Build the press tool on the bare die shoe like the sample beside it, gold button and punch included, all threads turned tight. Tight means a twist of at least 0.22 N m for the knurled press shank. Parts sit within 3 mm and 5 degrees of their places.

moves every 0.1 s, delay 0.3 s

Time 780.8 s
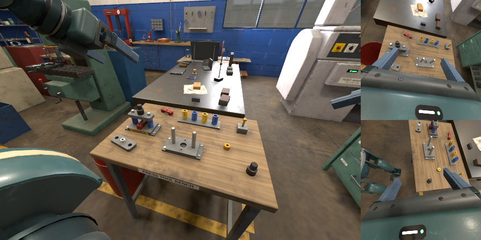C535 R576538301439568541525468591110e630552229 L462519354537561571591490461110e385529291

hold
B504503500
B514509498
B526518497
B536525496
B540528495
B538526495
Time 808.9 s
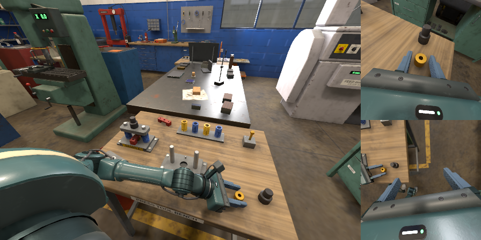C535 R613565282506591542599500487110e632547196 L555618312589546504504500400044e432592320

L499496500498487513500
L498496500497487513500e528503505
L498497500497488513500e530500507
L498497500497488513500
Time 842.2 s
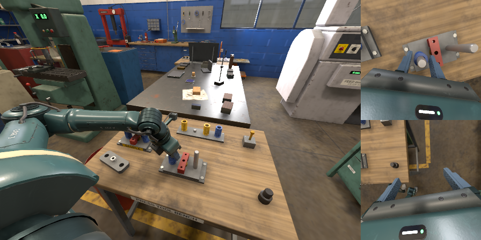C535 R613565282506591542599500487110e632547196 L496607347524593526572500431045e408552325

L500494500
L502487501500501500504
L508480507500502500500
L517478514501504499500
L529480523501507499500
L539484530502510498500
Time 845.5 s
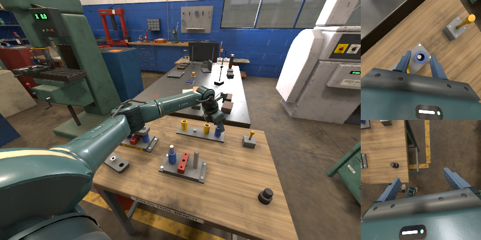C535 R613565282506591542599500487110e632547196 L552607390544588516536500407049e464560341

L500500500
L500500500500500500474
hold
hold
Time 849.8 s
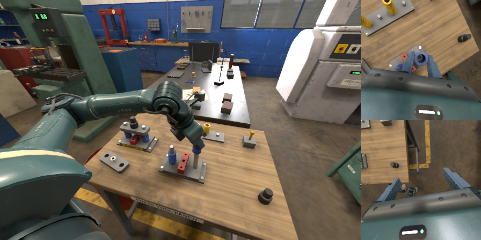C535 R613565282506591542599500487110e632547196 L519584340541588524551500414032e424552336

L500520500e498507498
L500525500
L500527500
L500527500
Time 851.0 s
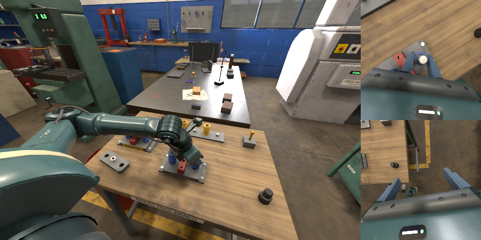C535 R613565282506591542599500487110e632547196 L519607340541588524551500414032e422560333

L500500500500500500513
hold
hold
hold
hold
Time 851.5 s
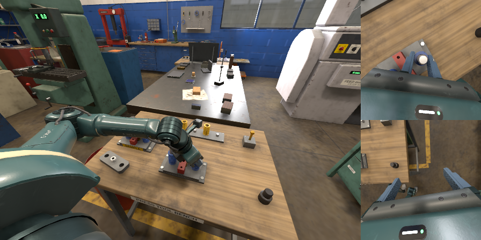C535 R613565282506591542599500487110e632547196 L519607340541588524551500414036e422560333

hold
L500494500
L499487500
L497478501
L492472501500498501500
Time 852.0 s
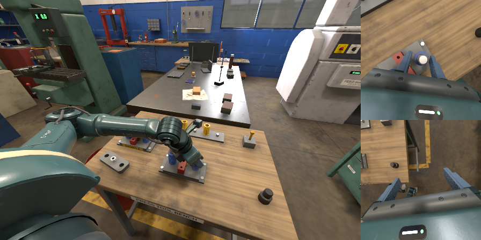C535 R613565282506591542599500487110e632547196 L519606340541588524552500414045e422559333

L479468502500495501500
L466469502499493502500
L454477503499492502500
L448487503499492502500
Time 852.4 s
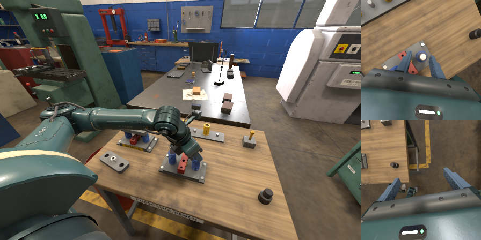C535 R613565282506591542599500487110e632547196 L515595340539588526554500416045e419555333

L446497504498491501500
L445502504498491501500
L445507504498491502500
L446509504499492502500
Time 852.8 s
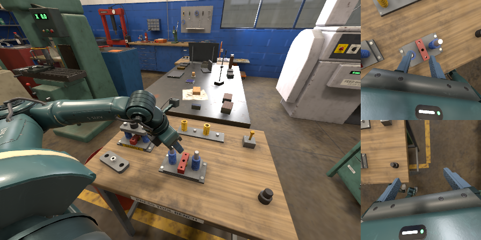C535 R613565282506591542599500487110e632547196 L494589342534590529564500423045e401547320

L447510504499492502500e471479447
L446511504498491501500e478481447
L446512505498491501500e485482451
L446514505498491502500e490484457
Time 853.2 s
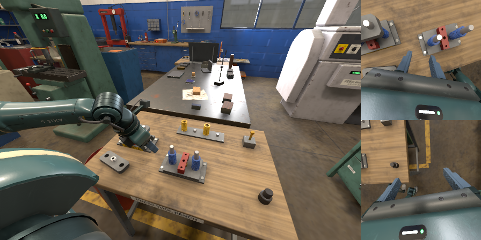C535 R613565282506591542599500487110e632547196 L471592343528591531573500431045e386537298

L448516505499491502500
L449518506499491501500
L454523507499493501500
L461525507499494501500
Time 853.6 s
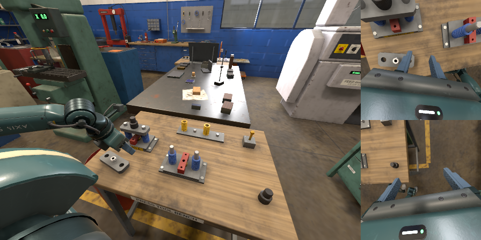C535 R613565282506591542599500487110e632547196 L451597345523592532580500440045e382532283

L475523506499496501500
L488517505
L497511503
L499506501
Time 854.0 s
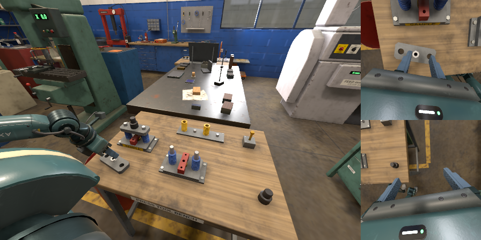C535 R613565282506591542599500487110e632547195 L433606347519593532586500448045e381528273

L501502501
L501501500
hold
L500500500
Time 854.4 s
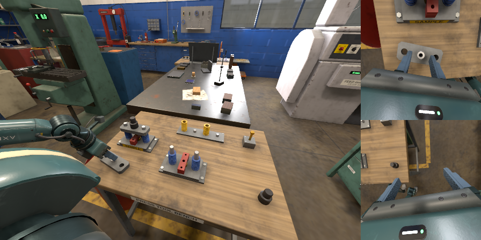C535 R613565282506591542599500487110e632547195 L431611348519593532586500449045e381528275

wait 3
L501503501
L502506502500499500500
L502510502e500506506
L501512502499499499500
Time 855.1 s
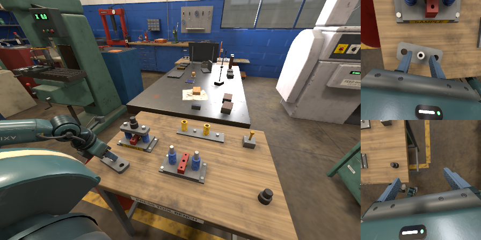C535 R613565282506591542599500487110e632547195 L432611348519593532586501449045e381528276

L500511501
L500508500
L500504500
hold
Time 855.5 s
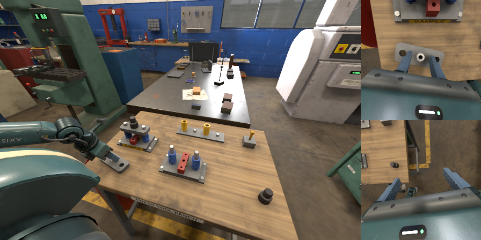C535 R613565282506591542599500487110e632547196 L432614349519593532587500450045e381530278

hold
L500500500500500500469
hold
hold
hold
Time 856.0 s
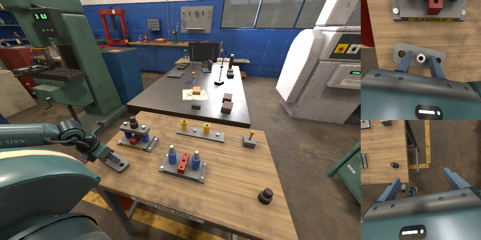C535 R613565282506591542599500487110e632547196 L432616349519593532587499450045e381530279

hold
hold
hold
hold
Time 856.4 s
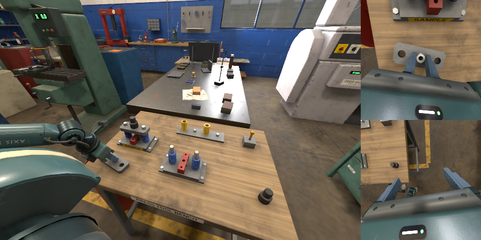C535 R613565282506591542599500487110e632547196 L432616349519593532587499450023e381530279

L500495500
L500488500
L503476500501499500500
L507465500
L517455498501498500500
L528453497501496500500e500504501
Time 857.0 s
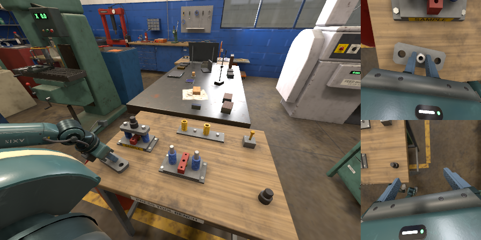C536 R613565282506591542599500487110e633547195 L432615349519593531587499450023e382530278

L539458496501495500500e502511517
L546465496501495500500
L551471496501495499500
L553476496500496499500
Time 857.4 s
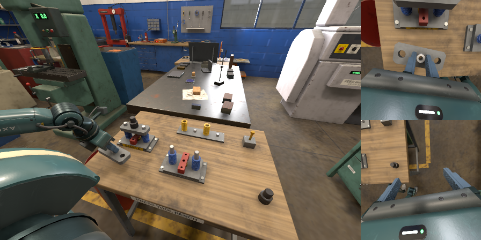C535 R613564282506591542599500487110e633547196 L441597348517593533589500454023e381530278

L555480496500496500500
L555484496501495500500
L556486496501495499500
L556486495501495499500
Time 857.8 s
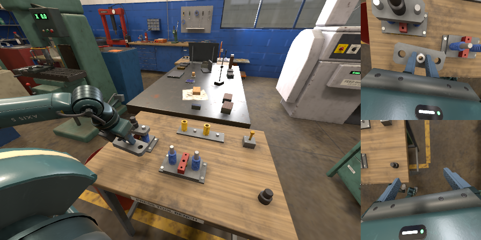C535 R613565282506591542599500487110e632547195 L462587347515593533592500461023e388538300

L557489495501495499500e562519557
L556492495501496499500e564512547
L550499495500497500500e557509535
L542504496500498500500e546508524
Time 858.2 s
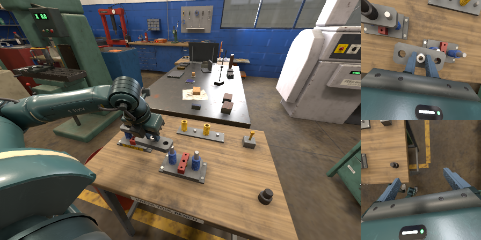C536 R613565282506591542599500487110e632547195 L485582345512593535595500468023e409548327

L526508497
L513508498
L504505499500500499500
L501503499
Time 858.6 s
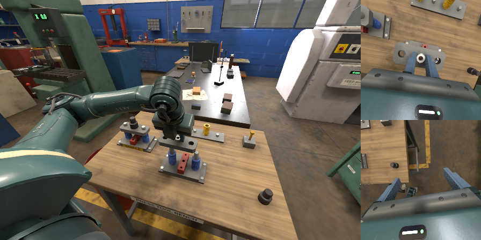C535 R613565282506591542599500487110e632547195 L505583344510593536596500472023e429552338

hold
hold
hold
hold
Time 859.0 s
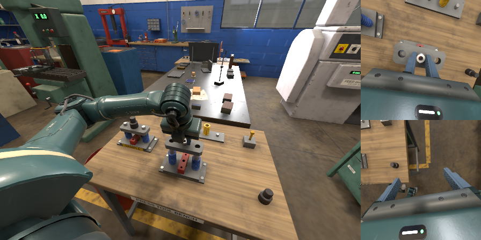C536 R613565282506591542599500487110e632547195 L507586344511593535596500472023e430553338

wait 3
L499498499
L499500498
L500501498500499500500
L500502498
L500503499
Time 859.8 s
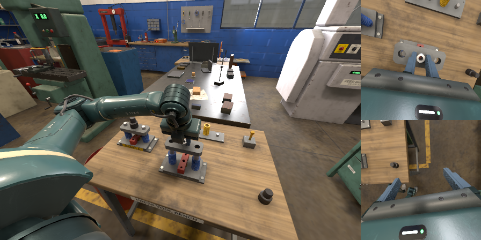C536 R613565282506591542599500487110e632547195 L507587343511593536596500472023e429553338

L500503499
L500503499
L500503499
L500503499
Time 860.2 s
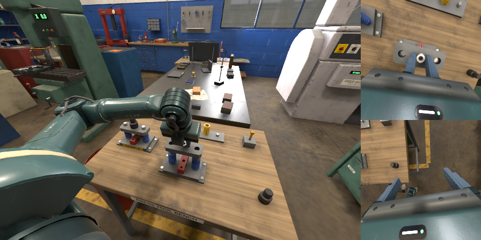C536 R613565282506591542599500487110e632547195 L507589343510593535596500473023e429554337

L500502499
L500502499
L500503499
L500503499
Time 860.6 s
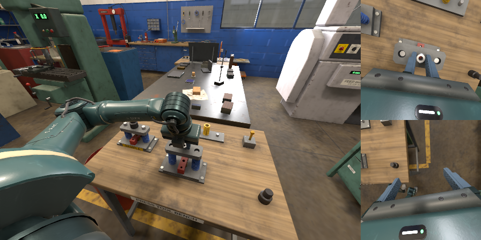C536 R613565282506591542599500487110e632547195 L507591343510593535596500473023e429555337

L500503499
L500502499
L499502499
L499503499
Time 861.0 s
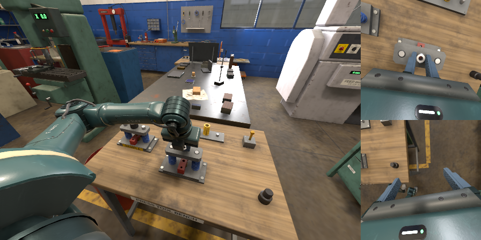C536 R613565282506591542599500487110e632547195 L507594343510593536596500473023e429556337

L500503499
L500503499
L500502499
hold
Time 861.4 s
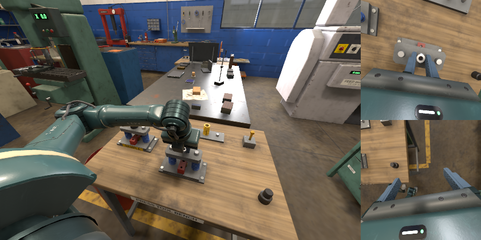C536 R613565282506591542599500487110e632547195 L507596343510593536596500473023e428557336

L500497500500500500500
hold
L500497500
hold
hold
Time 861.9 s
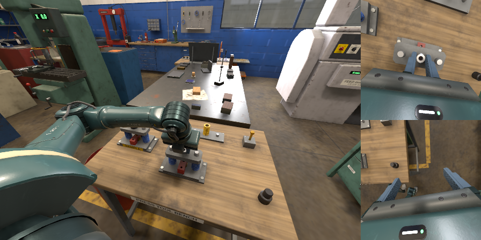C535 R613565282506591542599500487110e632547195 L507597343510593536596500473023e428557336

hold
L500497499500500500512
L500500499
hold
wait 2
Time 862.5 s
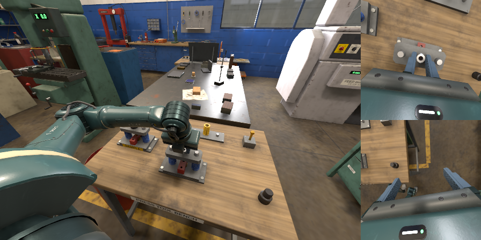C535 R613565282506591542599500487110e632547195 L507596344510593536596500473029e428557337

hold
L500499500
L500494500
L501488501500501500503
L508482503500502500500
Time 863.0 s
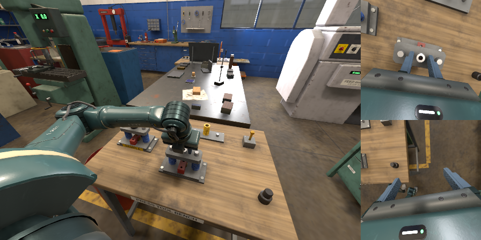C535 R613565282506591542599500487110e632547196 L507597343510593536596500473035e428557337

L518478507501503500500
L532479513501506500500
L544484517502509500500
L551490519502511499500
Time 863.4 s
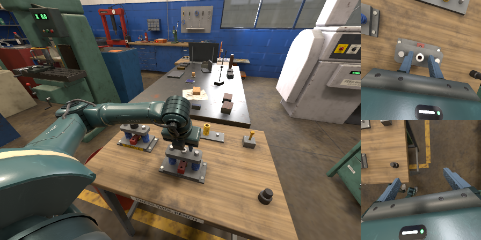C535 R613565282506591542599500487110e633547196 L509591344511593536596500471038e432555339

L553494520503512498500
L553497521503512498500
L553499520503512499500
L553500520503512498500
